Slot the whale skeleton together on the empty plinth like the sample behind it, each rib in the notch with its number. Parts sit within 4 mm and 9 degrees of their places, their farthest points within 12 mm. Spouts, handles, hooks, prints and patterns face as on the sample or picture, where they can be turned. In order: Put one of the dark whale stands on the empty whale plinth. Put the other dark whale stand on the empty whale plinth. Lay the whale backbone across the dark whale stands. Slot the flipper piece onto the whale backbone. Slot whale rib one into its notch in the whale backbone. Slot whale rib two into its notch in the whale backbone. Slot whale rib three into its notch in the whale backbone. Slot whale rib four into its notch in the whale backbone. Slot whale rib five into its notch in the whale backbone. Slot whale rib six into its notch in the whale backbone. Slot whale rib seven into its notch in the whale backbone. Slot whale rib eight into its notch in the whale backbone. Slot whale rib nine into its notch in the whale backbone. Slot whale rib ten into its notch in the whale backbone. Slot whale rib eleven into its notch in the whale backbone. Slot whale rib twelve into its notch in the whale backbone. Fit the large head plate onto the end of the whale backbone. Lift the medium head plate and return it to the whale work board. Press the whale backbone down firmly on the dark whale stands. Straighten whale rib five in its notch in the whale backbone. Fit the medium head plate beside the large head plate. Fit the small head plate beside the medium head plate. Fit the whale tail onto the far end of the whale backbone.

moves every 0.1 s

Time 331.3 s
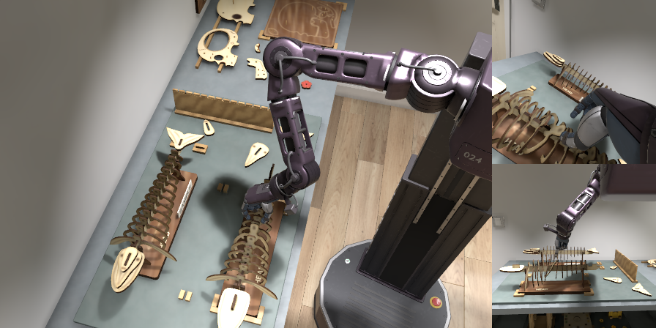C554 R501769400494598480404500526016t513519604i513558605m505536562r492534555l482533550e518680451

Rt500497500m500500501r500500501
Rt500497500
hold
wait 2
R501500498
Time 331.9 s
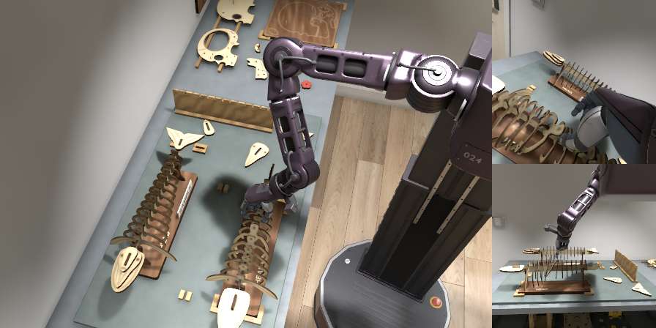C554 R501769401494598480404500527022t513516604i513563605m505537563r492534556l483533550e518680451

R501500497
hold
hold
hold
